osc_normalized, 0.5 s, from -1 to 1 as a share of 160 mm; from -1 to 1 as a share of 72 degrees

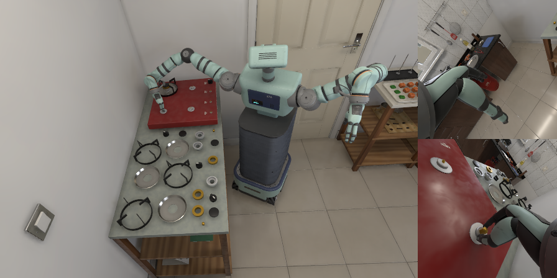R 308 -636 82, 0 0 -100, 64 76 0, 8, tips 13 25 104, 13 55 105, 6 35 60. L 400 426 385, 0 0 -100, -97 -25 0, 81, tips 13 10 103, 18 -89 104, 3 -90 105. Base. Camera 1217 329 1118, -56 -39 -73, -48 87 -9

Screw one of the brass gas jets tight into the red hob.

[0.001, 0.003, 0.002, 0.002, -0.003, 0.812, 0.78, 0.000, 0.000, 0.000, 0.000, 0.000, 0.000, 0.000, 0.009, 0.011, 0.002, -0.002, 0.000, 0.000, 0.000, 0.000, -1.00, 0.000, 0.000, 0.000, 0.000, 0.000, 0.000, 0.000, 0.000, 0.000, 0.000, 0.000, 0.000]
